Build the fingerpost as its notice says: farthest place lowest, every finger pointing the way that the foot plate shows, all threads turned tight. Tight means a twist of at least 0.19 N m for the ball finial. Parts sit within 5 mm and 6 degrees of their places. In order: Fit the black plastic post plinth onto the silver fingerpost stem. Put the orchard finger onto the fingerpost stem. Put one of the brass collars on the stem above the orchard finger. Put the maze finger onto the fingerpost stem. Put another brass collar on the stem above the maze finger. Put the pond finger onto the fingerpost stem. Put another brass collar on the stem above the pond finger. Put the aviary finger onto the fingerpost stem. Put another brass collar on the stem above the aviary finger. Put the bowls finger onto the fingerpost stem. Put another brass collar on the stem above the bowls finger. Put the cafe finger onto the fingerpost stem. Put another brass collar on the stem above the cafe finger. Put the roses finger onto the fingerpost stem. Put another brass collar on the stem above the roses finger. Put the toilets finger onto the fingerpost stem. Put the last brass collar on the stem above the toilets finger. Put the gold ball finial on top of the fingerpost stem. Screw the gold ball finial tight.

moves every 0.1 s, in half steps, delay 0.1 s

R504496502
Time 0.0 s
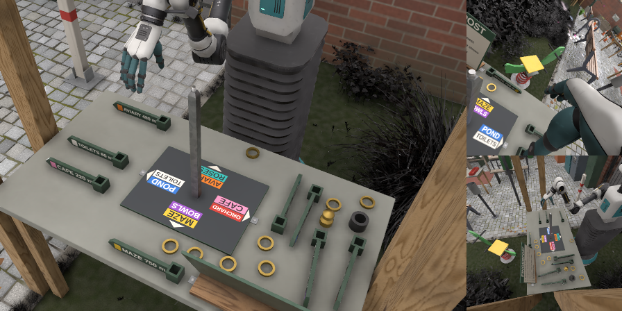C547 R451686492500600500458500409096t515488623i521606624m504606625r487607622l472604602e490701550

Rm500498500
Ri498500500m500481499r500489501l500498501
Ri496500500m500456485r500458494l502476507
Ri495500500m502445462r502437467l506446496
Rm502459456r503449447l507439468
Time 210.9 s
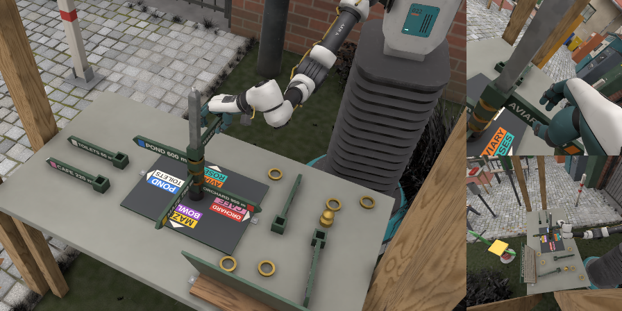C547 R495734498476597506409476534043t517524624i523584625m505579626r490540566l479539560e573722549

R559476476484488492500i500494500m501497499
R576516473480480490500t499498500i500491500
R582554487479474489500
R579568508480470490500t499499500
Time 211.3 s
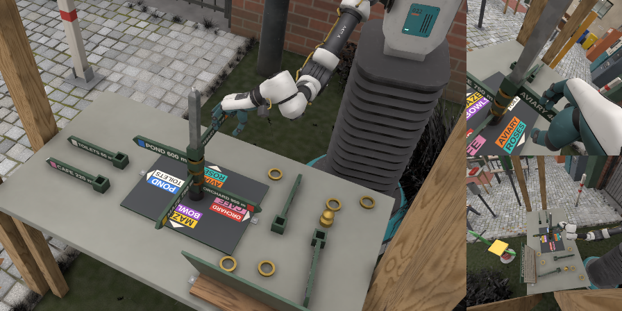C547 R509736493482598491404485525042t515519624i524576625m506576625r490540566l479539560e579729553

R570568530483466494500
R561566544484464496500
R553564551483464498500
R547560553483464498500
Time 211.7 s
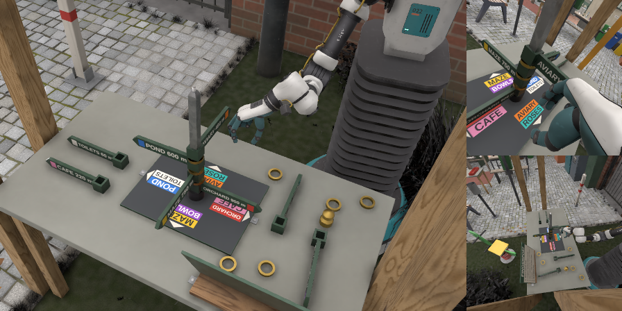C547 R521751500489596476401490502042t515519624i524575625m506576625r490540566l479539560e582743576

R543556553484466496500
R536552549483466494500
R532552543482466491500
R530550538482466491500
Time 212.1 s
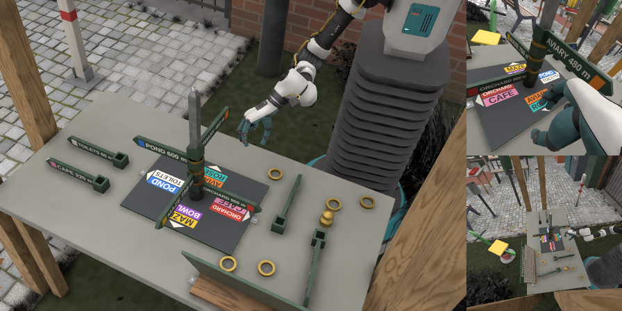C547 R529762509500593463403492479042t515519624i524575625m506576625r490540566l479539560e578743606

R532550529483468489500
R534554521484468487500
R536554513485468486500
R534554508487468487500
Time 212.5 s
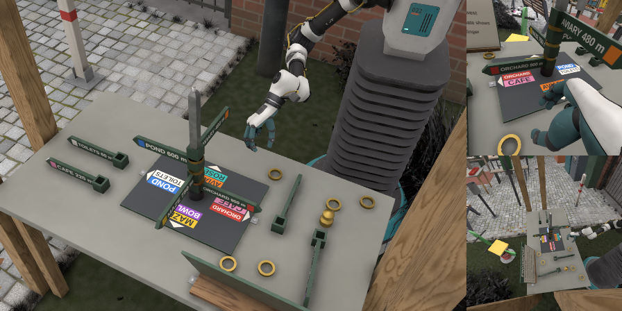C547 R537773514517588455409496458042t515519624i524575625m506576625r490540566l479539560e573736624

R532546503488474487500
R525536499492480489500
R519524498496486494500
R508510497
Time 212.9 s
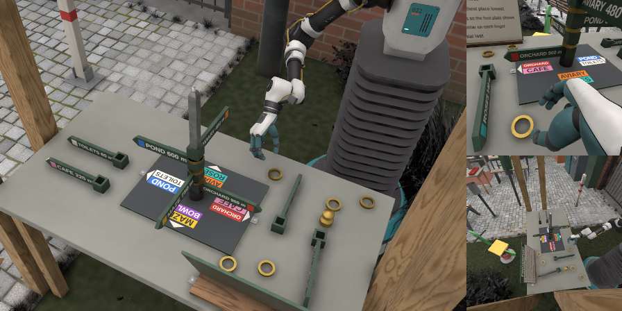C547 R542781514530583453416499446042t515519624i524575625m506576625r490540566l479539560e574735627

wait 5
R501498498
R501500498
hold
hold
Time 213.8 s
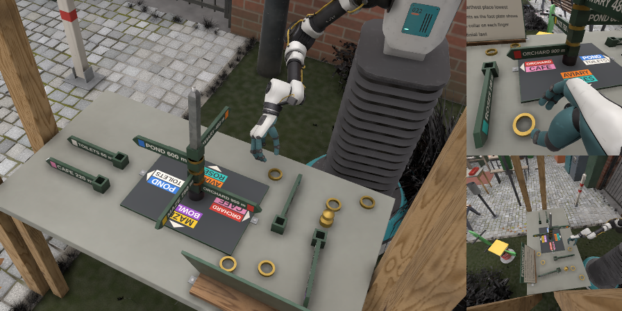C547 R542782514530583454417499445042t515519624i524575625m506576625r490540566l479539560e574736626

hold
Rt500499500i500502500m500499500
Rt500492502i498509502m500490497
Rt500482501i496518501m499475480
Rt500475499i493525499m500469459
Rt500477497m501479459
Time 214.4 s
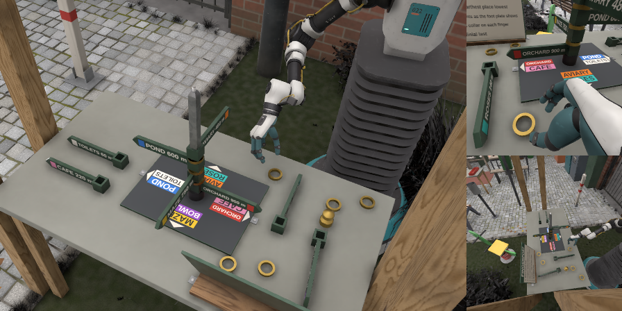C547 R542782514530583453417499445051t515507626i521589627m505557613r490540566l479539560e574736626

Ri495512497m501493475
Rm501498491
Ri499503499m500500495
Rm500501495
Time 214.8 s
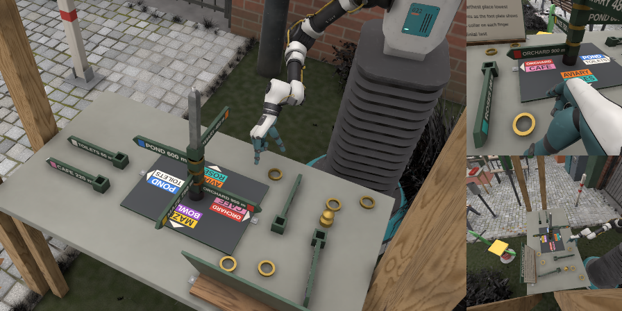C547 R542782514530583453417499445071t515488623i515605624m506542579r490540566l479539560e574736626

Rt500508501i500496501
Rt501516501i500489502
R504500497t500516498i500488501
R507510490t500513493i500487496
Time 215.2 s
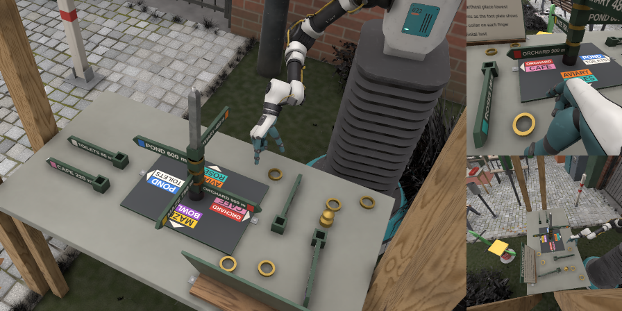C547 R542782514530583453417499445056t515499624i515597626m506544574r490540566l479539560e575736626

R513524482i500489490
R520536474t500503495i500494493
R521544470501500498500t500502497i500498497
R519544471t500505497i500497501m500500499r500500499l500500499
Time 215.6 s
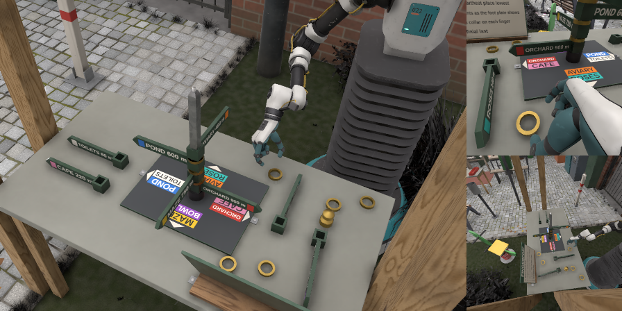C547 R545787511531583453417500445040t515509617i515584618m506544574r490540566l479539560e580741622

R517542475t500501497i500499497m500499500r499500500
R514534480t500502499i500498499r500500499
R512524486t500504500i500496499m500500498r500501498l501500498
R507510490t500499500i500501499m500501500r500500501l501500500
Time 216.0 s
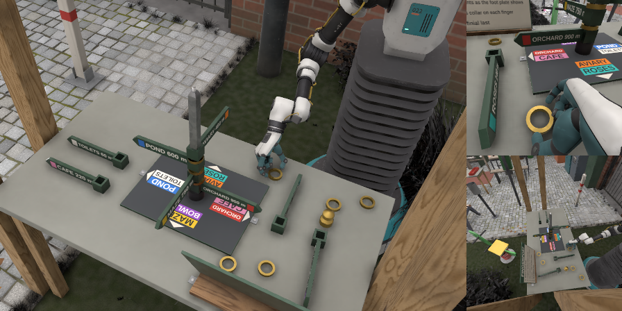C547 R548797505531583454417501445036t515512614i515582616m506543574r490540566l478539559e589747613

R504504497r500500501l500500501
Rm500500502
R502500501500500500500i499503499
Rt499498500
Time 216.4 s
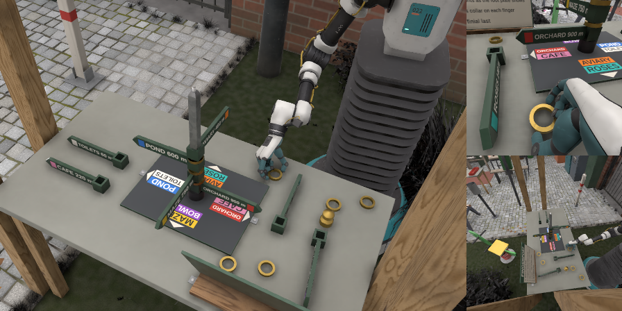C547 R549798504531583454417500445037t516511614i515583615m506544574r490540566l478539560e590748612

Rt500504493i500496493
R502506501i501495493
R503508499t500504494i501495495
Rt501504498i501495499
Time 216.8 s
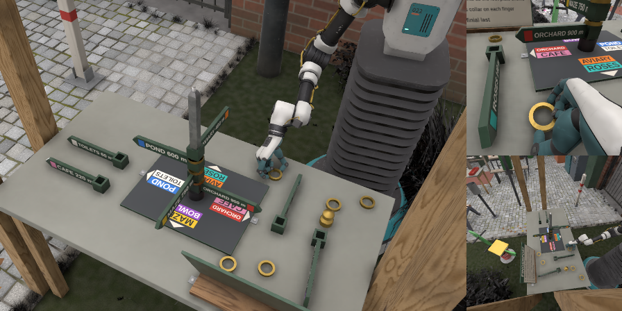C547 R549799505531583454417500445031t516515607i516578608m506544574r490540566l478539560e590748612

Rt501505499i501495500
Rt500502500i500499500
Rt500503499i500497498m500500499r500500499l501500499
Rt500507498i501493497m500500497r500500497l501500497
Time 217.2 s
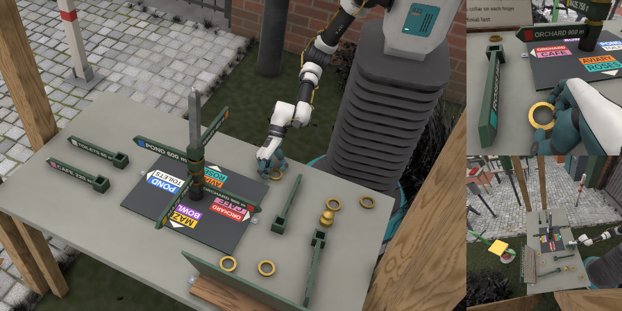C547 R549799504531583454417500445028t516517607i516577608m506544574r490540566l479539560e590748612

Rt501510498i502490497
Rt500509498m500500497r500500497l501500497
Rt500510497i501489497m500500497r500500497l501500497
R501494498m500500497r500500497
R501472498m500500497r500500497l500500498
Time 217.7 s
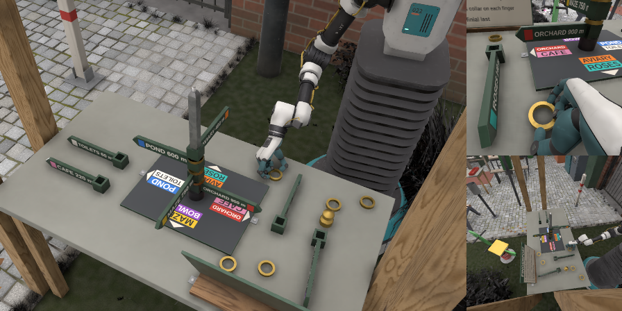C547 R549799505531583454417500445027t517518607i516576607m506544569r490540562l479539555e590748612

R499442497m500500497r500500497l500500498
R492416494497508501500
R482408487498516499500t500509497m500500497r500501498l500501498
R471402477498526499500
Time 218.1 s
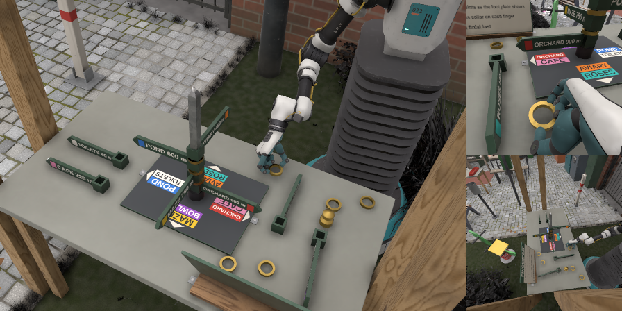C547 R547788504529582452415500448027t517519607i516577608m506544566r491540559l479539553e586746614

R462400468497530501500
R458400463497534501500m500501498r499501499l500501499
R458402463498534499500
R459400466500530500500
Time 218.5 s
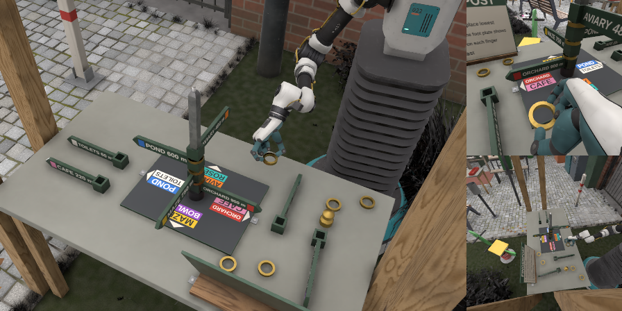C547 R540771498520582446407499464027t516519607i516577608m506544564r490541557l479540552e582745608

R462398468499526502500i502489497r500501499l500501499
R468396471499520502500
R471392472501516503500
R476390477504510502500
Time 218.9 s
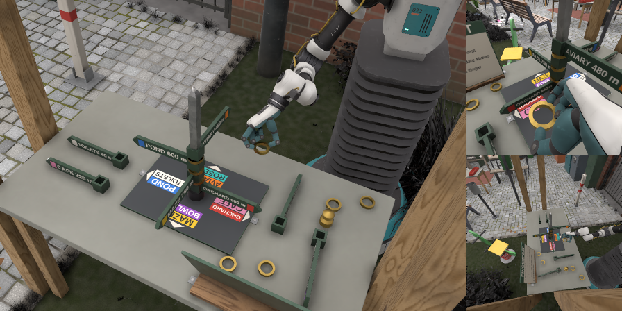C547 R531748491509581442401499484027t516519607i516577608m506545563r490542556l478542551e576743590

R479388479504506502500
R481388479504502502500
R482386482504500502500
R481386484
